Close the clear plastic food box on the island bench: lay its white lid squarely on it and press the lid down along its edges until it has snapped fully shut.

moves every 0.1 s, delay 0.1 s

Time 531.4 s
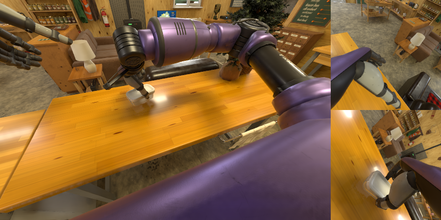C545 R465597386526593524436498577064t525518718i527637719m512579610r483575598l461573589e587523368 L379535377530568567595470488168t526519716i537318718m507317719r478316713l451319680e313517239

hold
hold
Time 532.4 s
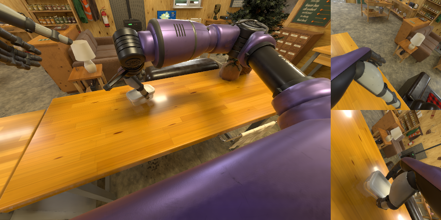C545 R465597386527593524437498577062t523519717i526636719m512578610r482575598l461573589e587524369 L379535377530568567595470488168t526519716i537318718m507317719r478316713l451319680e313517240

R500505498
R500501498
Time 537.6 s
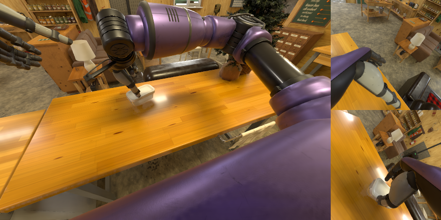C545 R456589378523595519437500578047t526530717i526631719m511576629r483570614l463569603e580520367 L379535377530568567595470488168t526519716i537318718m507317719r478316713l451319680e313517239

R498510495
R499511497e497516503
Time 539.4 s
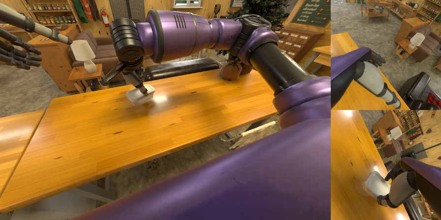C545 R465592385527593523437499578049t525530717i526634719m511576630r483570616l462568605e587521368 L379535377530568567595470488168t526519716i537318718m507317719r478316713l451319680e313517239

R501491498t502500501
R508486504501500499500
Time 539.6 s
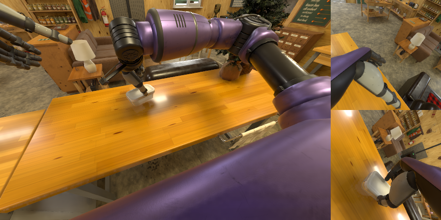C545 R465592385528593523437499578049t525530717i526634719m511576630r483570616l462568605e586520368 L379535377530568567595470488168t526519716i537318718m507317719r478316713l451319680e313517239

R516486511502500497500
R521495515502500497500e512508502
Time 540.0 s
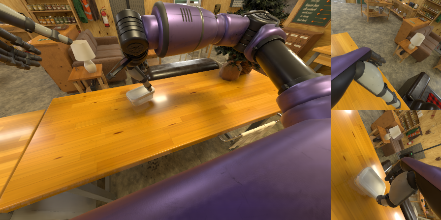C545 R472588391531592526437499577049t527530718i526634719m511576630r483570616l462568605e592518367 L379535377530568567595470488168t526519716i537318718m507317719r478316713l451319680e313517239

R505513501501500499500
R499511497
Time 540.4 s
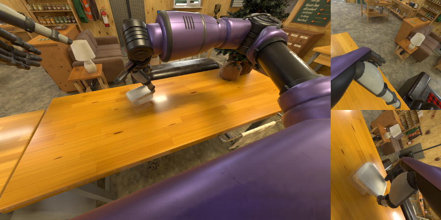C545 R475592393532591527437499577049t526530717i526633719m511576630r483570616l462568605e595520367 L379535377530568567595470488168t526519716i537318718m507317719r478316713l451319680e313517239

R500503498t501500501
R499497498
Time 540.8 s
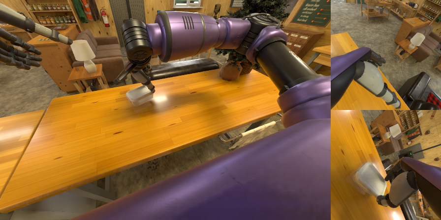C545 R475592393532591527437499577049t526530718i526633719m511576630r483570616l462568605e595520367 L379535377530568567595470488168t526519716i537318718m507317719r478316713l451319680e313517239

R485485486498500502500
R488490488t500500499
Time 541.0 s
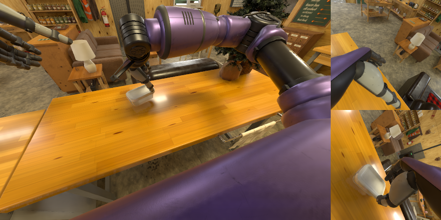C545 R473589391531592526437500577049t527530718i527634719m511576630r483570616l462568605e593519367 L379535377530568567595470488168t526519716i537318718m507317719r478316713l451319680e313517239

R495497493i499499500
hold
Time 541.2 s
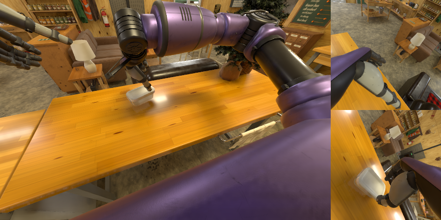C545 R471587389531592526437500577049t527530718i527634719m511576630r483570616l462568605e591518367 L379535377530568567595470488168t526519716i537318718m507317719r478316713l451319680e313517239

R500501498499500501500
R499498497t499496500i500505500
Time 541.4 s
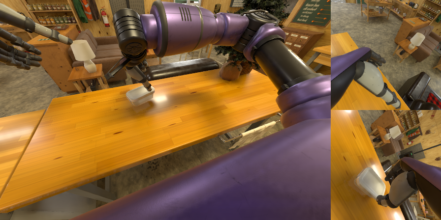C545 R471587389531592526437500577049t527530717i526634719m511576630r483570616l462568605e590518367 L379535377530568567595470488168t526519716i537318718m507317719r478316713l451319680e313517239

R501490495t499487500i500513500
R503480493t499480500i500520500e496500500
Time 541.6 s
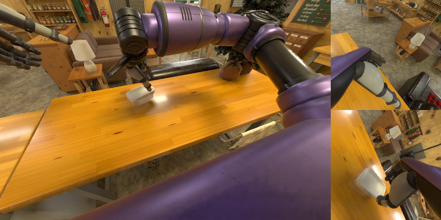C545 R471586389530592525437500577053t526527717i526637719m511576630r483570616l462568605e591518367 L379535377530568567595470488168t526519716i537318718m507317719r478316713l451319680e313517239

R505470490t500476500i500524500e497496499
R506464488t501480501i500524500e497493498
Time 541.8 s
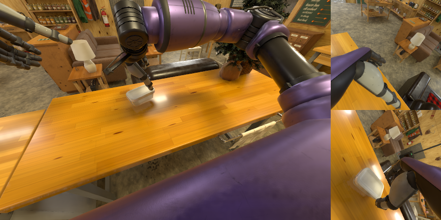C545 R471583388530592525437499577068t526517717i526647720m511576630r483570616l462568605e592515366 L379535377530568567595470488168t526519716i537318718m507317719r478316713l451319680e313517239

R508464487t501480501i500523499
R508466487t501485500i501517498
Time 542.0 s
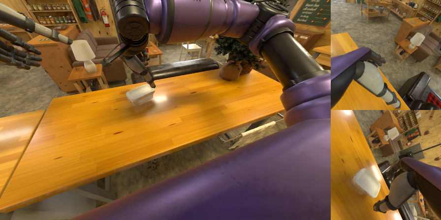C545 R473574386529592526437499577098t526499718i526669720m511576630r483570616l462568605e593511365 L379535377530568567595470488168t526519716i537318718m507317719r478316713l451319680e313517239

R507470488t500486498i501509498
R506476490
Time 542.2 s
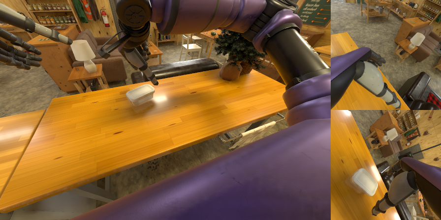C545 R475566383529592526436498577115t527487718i526680718m511576630r483570616l462568605e595507364 L379535377530568567595470488168t526519716i537318718m507317719r478316713l451319680e313517239

R504483493
R502489495
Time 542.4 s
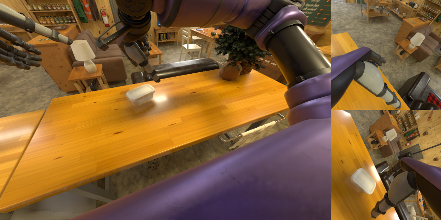C545 R476562382529592526436499577121t526482716i527682717m511576630r483570616l462568605e596505363 L379535377530568567595470488168t526519716i537318718m507317719r478316713l451319680e313517239

hold
R499498497
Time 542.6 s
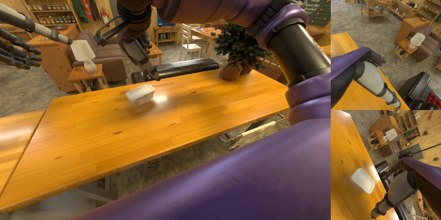C545 R477560381529592525437499577122t526481716i527682717m511576630r483570616l462568605e596504362 L379535377530568567595470488168t526519716i537318718m507317719r478316713l451319680e313517239

hold
hold
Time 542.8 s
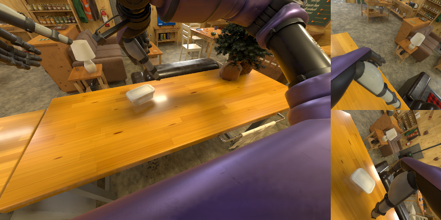C545 R477560381530592525437499577122t526481716i527682717m511576630r483570616l462568605e595504362 L379535377530568567595470488168t526519716i537318718m507317719r478316713l451319680e313517239

R500500497
hold
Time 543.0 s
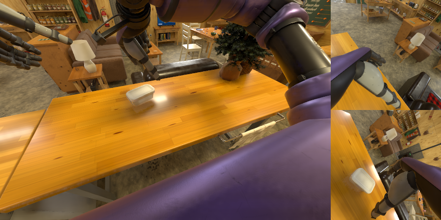C545 R477560382530592525437500578122t526481716i527682717m511576630r483570616l462568605e595503362 L379535377530568567595470488168t526519716i537318718m507317719r478316713l451319680e313517239

hold
hold
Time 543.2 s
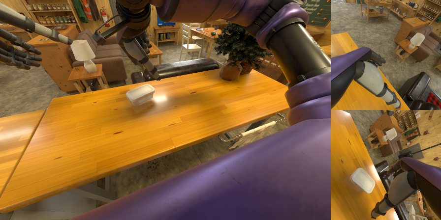C545 R477560381530592525437500578122t526481716i527682717m511576630r483570616l462568605e595503362 L379535377530568567595470488168t526519716i537318718m507317719r478316713l451319680e313517239

hold
hold
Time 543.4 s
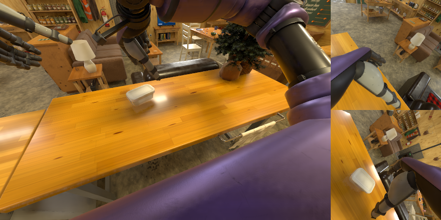C545 R477560381530592525437500578122t526481716i527682717m511576630r483570616l462568605e595503362 L379535377530568567595470488168t526519716i537318718m507317719r478316713l451319680e313517239

hold
hold
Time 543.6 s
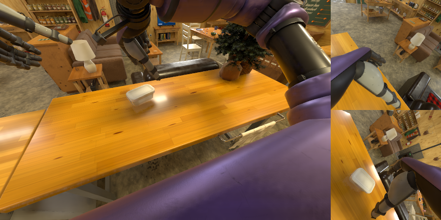C545 R477560381530592525437500578122t526481716i527682717m511576630r483570616l462568605e595503362 L379535377530568567595470488168t526519716i537318718m507317719r478316713l451319680e313517239

done
